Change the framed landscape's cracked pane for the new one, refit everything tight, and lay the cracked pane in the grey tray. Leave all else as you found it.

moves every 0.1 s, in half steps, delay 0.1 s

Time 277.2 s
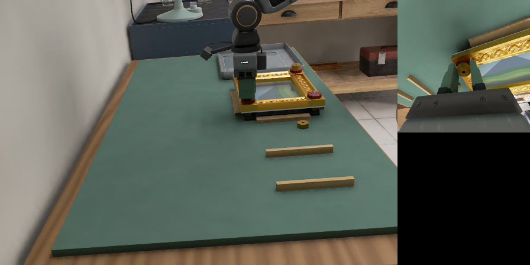C524 R526592501501600500517500599026e606514506

R500500500500508500500
R500500500500550500500
R500500500500594500500
R500500500500614500500
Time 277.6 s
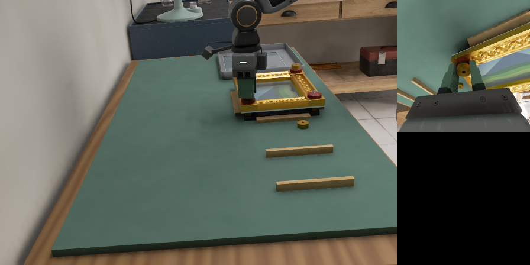C524 R526592501501600500542500591026e606514506

R500500500500616500500
R500500500500618500500
R500500500500618500500
R500500500500618500500
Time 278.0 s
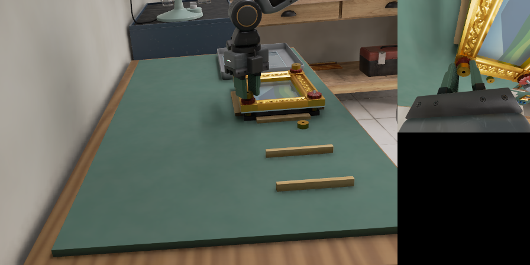C524 R526592501501600499597499525026e606514506

R500500500500620500500
R500500500500618500500
R500500500500618500500
R500500500500616500500
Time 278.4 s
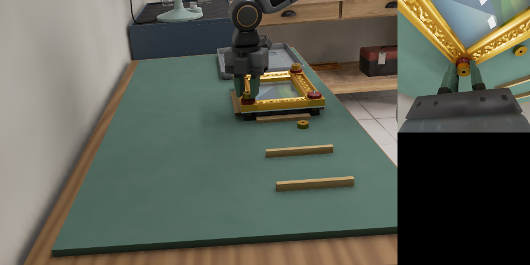C524 R526592501501600500579499439026e606514506

R500498500500616500500
R500498500500616500500
R500498500500618500500
R500498500500618500500
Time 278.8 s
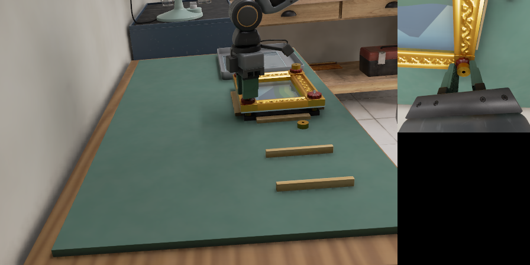C524 R526592501501600500502500400026e606514506

R500498500500618500500
R500498500500616500500
R500498500499616501500
R500498500499618501500
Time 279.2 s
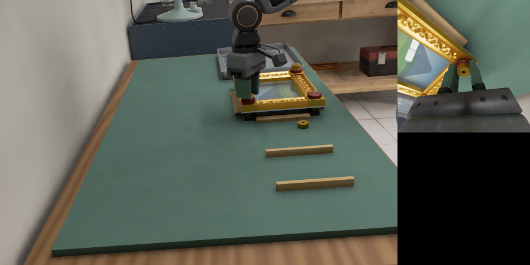C524 R526592501501600500423501436026e606514506

R500498500500620500500
R500498500500618500500
R500498500499616501500
R500498500499616501500
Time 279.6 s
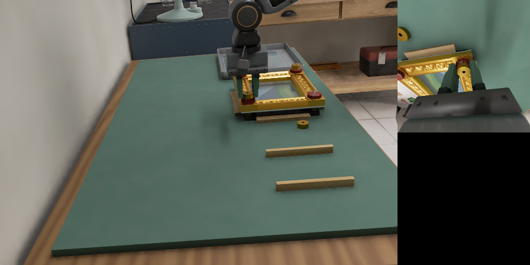C524 R526592501501600500402501521026e606514506

R500498500500618500500
R500498500500618500500
R500498500500608500510
R500498500500568500505
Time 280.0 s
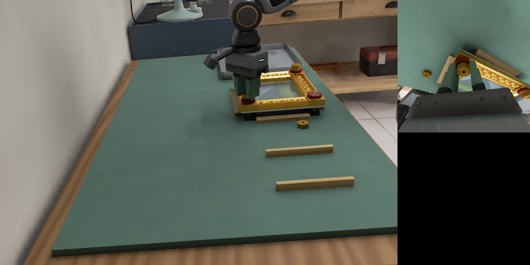C524 R526592501501600500454501589026e606514506

R500498500500524500500
R501498501500504500500
hold
hold
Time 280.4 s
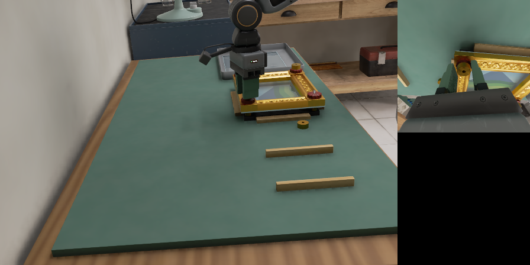C524 R526592501501600500473500596031e606514506

hold
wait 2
R500500500500450500500
R500500500500400500500
R500500500500384500500
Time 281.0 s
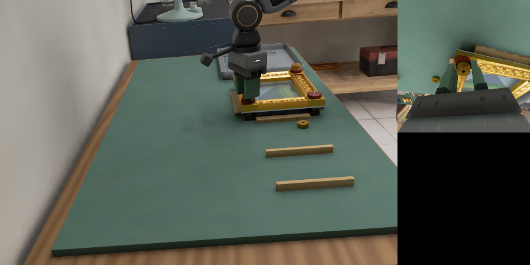C524 R526592501501600500440501580031e606514506

R500500500500382500500
R500500500500382500500
R500500500500380500500
R500500500500384500500
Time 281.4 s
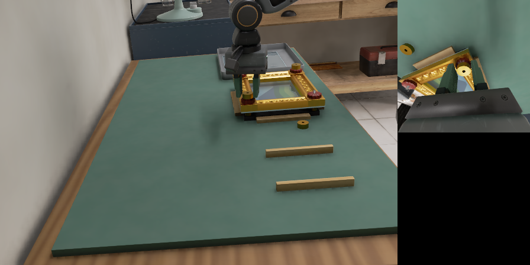C524 R526592501501600500400501503031e606514506

R500500500500382500500
R500500500500382500500
R500500500500382500500
R500500500500382500500
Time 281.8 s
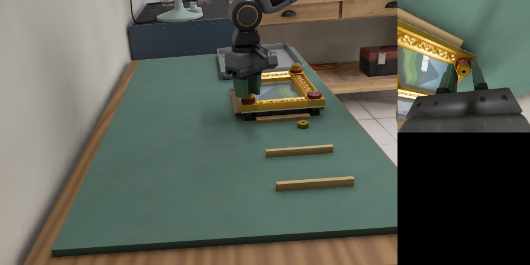C524 R526592501501600499435500424031e606514506

R500500500500382500500
R500500500500382500500
R500500500500382500500
R500500500500382500500
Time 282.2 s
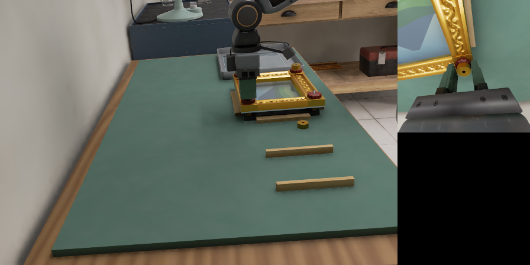C524 R526592501501600499520499402031e606514506

R500500500501384501500
R500500500501382501500
R500500500500384500500
R500500500500382500500
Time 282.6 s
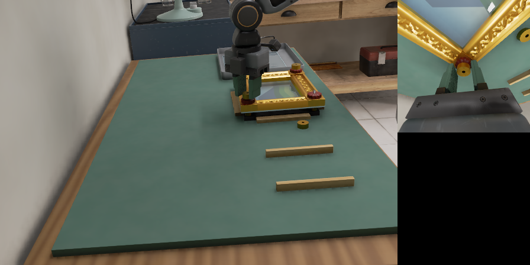C524 R526592501501600500589499454031e606514506

R500500500500382500500
R500500500500382500500
R500500500500380500500
R501500501500380500500
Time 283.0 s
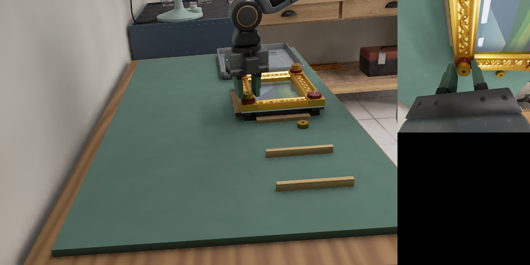C524 R526592501501600499591499541031e606514506

R500500500501384501500
R499500501501384501500
R500500500500390500469
R500500500500432500500
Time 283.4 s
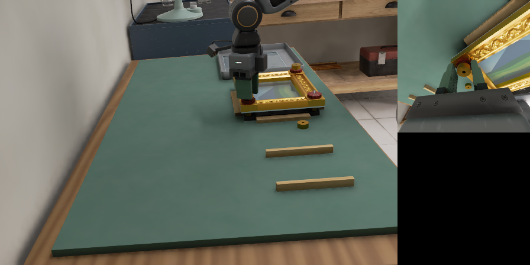C524 R526592501501600500527500596031e606514506

R500500500500476500500
hold
hold
hold
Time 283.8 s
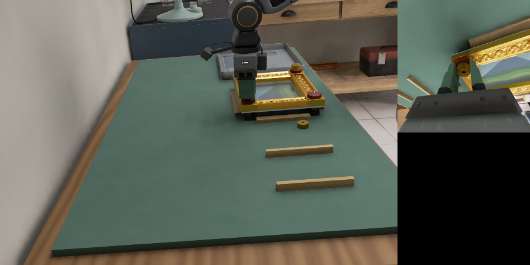C524 R526592501501600500517500599025e606514506

R500500500500508500500
R500500500500550500500
R500500500500594500500
R500500500500614500500
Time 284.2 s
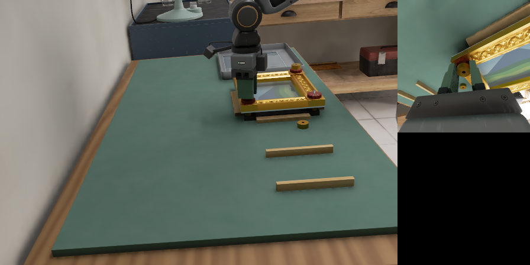C524 R526592501501600500551500586025e606514506

R500500500500618500500
R500500500500618500500
R500500500499618501500
R500500500499618501500
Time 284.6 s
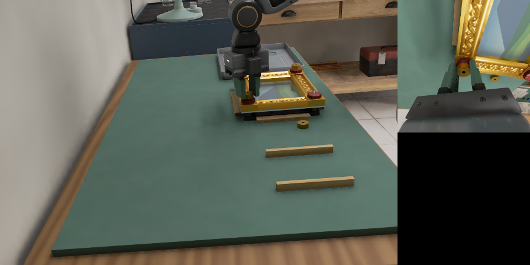C524 R526592501501600500600499502025e606514505

R500500500499620501500
R500500500499618501500
R500500500499616501500
R500500500500618500500
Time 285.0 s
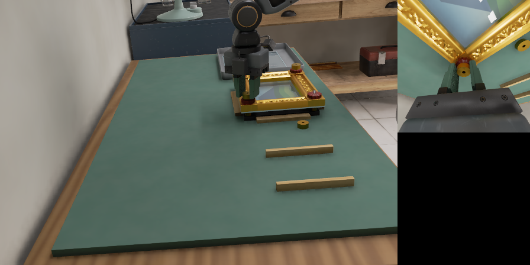C524 R526592501501600500564499423025e606514506

R500500500500620500500
R500500500500618500500
R500500500500618500500
R500500500500618500500
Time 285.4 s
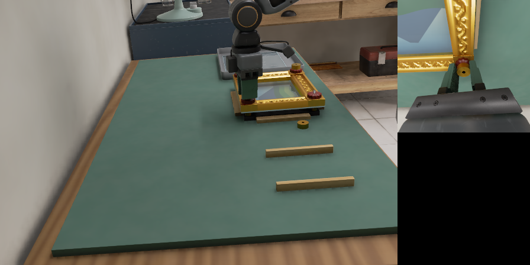C524 R526592501501600500491500400025e606514506

R500498500500618500500
R500498500500618500500
R500498500500620500500
R500498500500618500500
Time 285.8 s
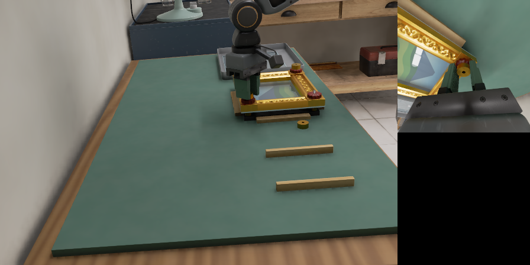C524 R526592501501600500410501455025e606514505

R500498500500616500500
R500498500500616500500
R500498500500620500500
R500498500500618500500
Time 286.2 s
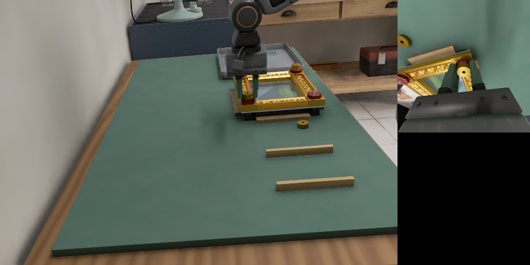C524 R526592501501600500405501531025e606514505

R500498500500618500500
R500498500500616500500
R500498500500612500510
R500498500500568500505
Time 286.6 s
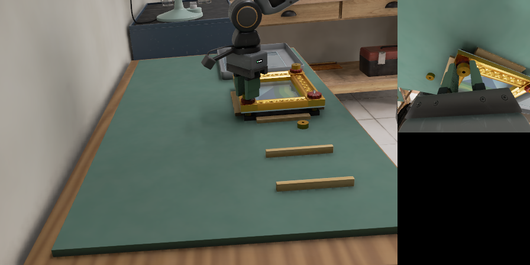C524 R526592501501600500463501593025e606514506

R500498500500524500500
hold
hold
hold
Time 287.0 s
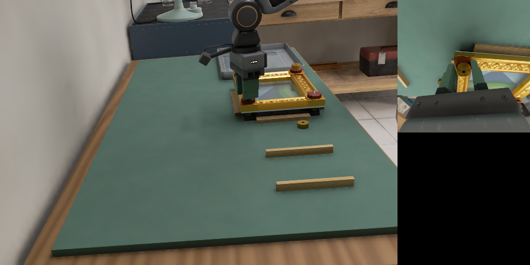C524 R526592501501600500473501596030e606514506

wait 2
R501500501500450500500
R501500501500400500500
R500500500500382500500
R500500500500384500500
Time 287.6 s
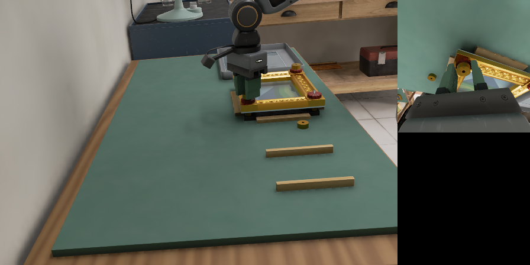C524 R526592501501600500431501572030e606514506

R500500500500384500500
R500500500500382500500
R500500500500380500500
R500500500500382500500
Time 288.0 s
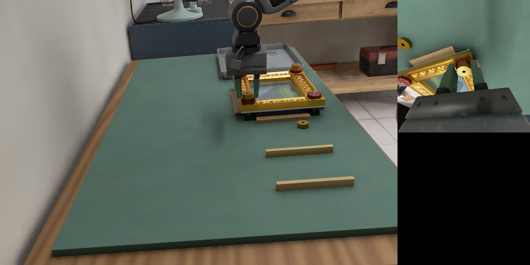C524 R526592501501600500400501492030e606514505

R500500500500382500500
R500500500500382500500
R500500500500380500500
R500498500500382500500
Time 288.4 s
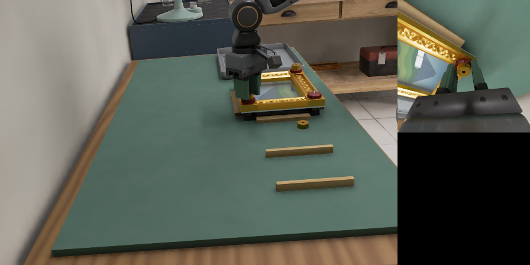C524 R526592501501600500444500417030e606514506

R500498500500382500500
R500500500500384500500
R500500500500384500500
R500500500500382500500
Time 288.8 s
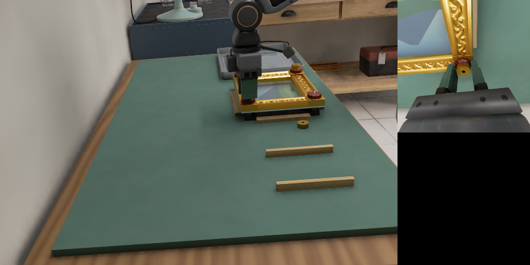C524 R526592501501600499530499405030e606514506

R500500500500380500500
R499500501500382500500
R500500503501384501500
R501500501501384501500
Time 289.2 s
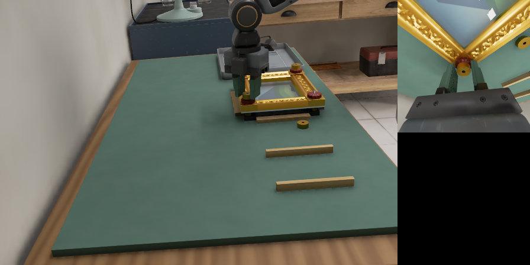C524 R526592501501600499593499464030e606514506

R501500499500380500500
R499500499500382500500
R500500500500382500500
R500500500500380500500
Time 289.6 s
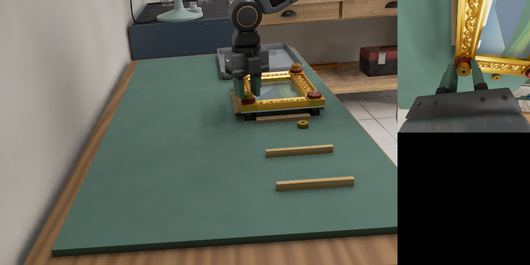C524 R526592501501600499586500551030e606514506

R500500500500382500500
R500500500500392500469
R500500500500434500500
R500500500500476500500
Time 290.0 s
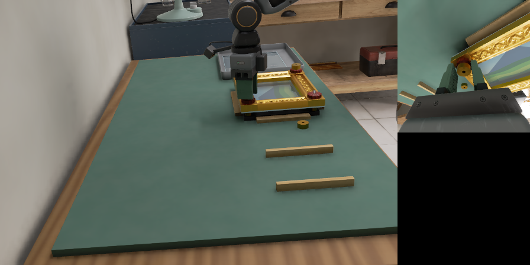C524 R526592501501600500521500598030e606514506

hold
hold
hold
R500500500500510500500
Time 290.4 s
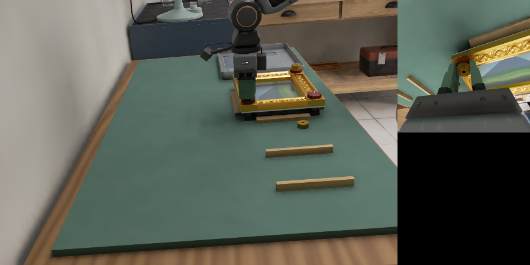C524 R526592501501600500516500599025e606514506

R500500500500552500500
R500500500500594500500
R500500500500612500500
R500500500500616500500
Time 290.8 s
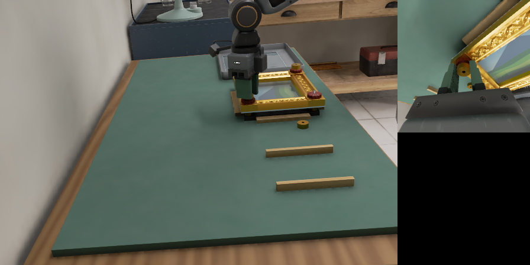C524 R526592501501600499569500572025e606514506

R500500500500618500500
R500500500500618500500
R500500500500620500500
R500500500500618500500
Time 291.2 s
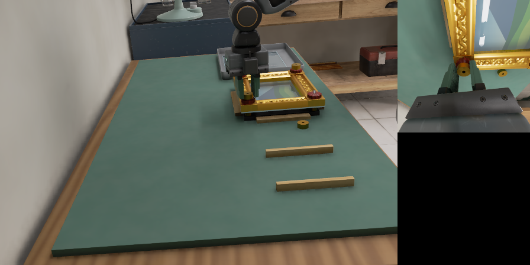C524 R526592501501600499600499491025e606514506

R500500500500618500500
R500500500500618500500
R500498500500618500500
R500498500500618500500
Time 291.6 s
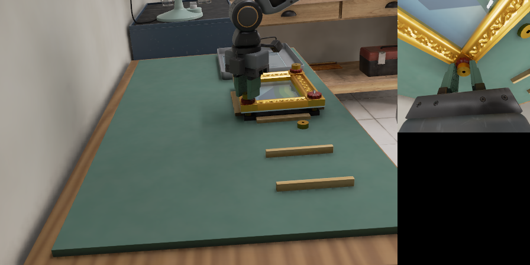C524 R526592501501600500556499417025e606514506

R500498500499620499500
R500498500499618499500
R500498500500618500500
R500498500499618501500
